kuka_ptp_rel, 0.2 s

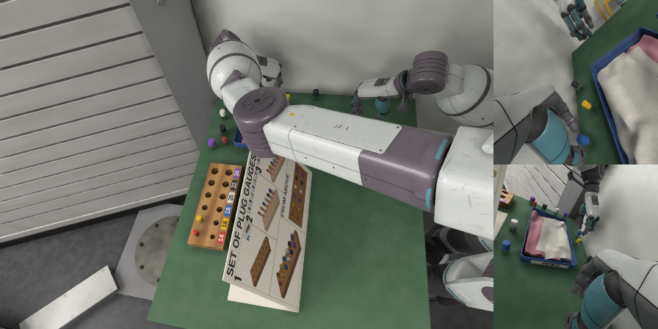R joints 8 22 -27 138 1 -92 30, 442 -101 88, 0 -1 -100, 100 9 0, 36, tips 21 29 154, 30 86 154, 6 86 154. L joints 83 14 -90 44 122 -73 -115, 799 -9 59, 18 -15 -97, 64 77 0, 14, tips 21 -33 153, 23 -82 155, 9 -54 93. Torso joints 554. Base. Camera 122 564 945, 47 -27 -84, -68 -72 -14

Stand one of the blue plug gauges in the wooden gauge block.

L: PTP_REL {A1 -0.29, A2 -0.18, A3 0.11, A4 -0.43, A5 -0.12, A6 0.03, A7 -0.33}
L: GRIP(14.1)
